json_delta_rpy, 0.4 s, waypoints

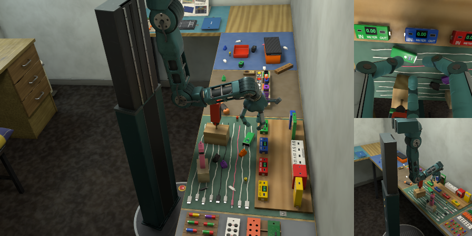R 379 124 131, 1 1 -100, -19 -98 -1, 38, tips 0 -27 152, 24 14 152, -24 14 153. Base. Camera 725 -1085 1148, -41 68 -61, 89 45 -10

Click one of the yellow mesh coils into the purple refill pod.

{"arm": {"position": {"x": 21.6, "y": -143.4, "z": -28.9}, "rotation": {"roll": -0.5, "pitch": 0.4, "yaw": -2.6}, "thumb": {"thumb_x": 0.0, "thumb_y": -0.8, "thumb_z": 0.9}, "index": {"index_x": 0.2, "index_y": -0.1, "index_z": -0.1}, "middle": {"middle_x": 0.0, "middle_y": 0.2, "middle_z": -0.1}}, "base": {"forward": -0.1, "left": 0.0, "turn_left": 0.0}}
